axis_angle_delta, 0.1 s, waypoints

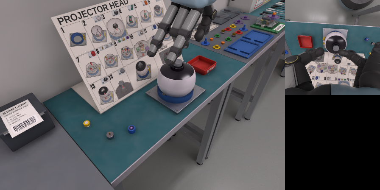R 526 -394 190, -1 0 -100, 13 99 -1, 41, tips 0 -36 160, 30 125 157, 0 28 160, -30 125 157. Camera 313 72 439, 49 -57 -66, -78 -62 -4

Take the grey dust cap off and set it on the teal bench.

position: 2.4 1.1 -0.7; rotation: 0.45 -0.54 -0.71 0.7; gripper: 3.3; thumb: 0.0 0.7 -0.2; index: 0.0 0.0 0.0; middle: 0.0 -0.1 0.0; ring: 0.0 0.0 0.0
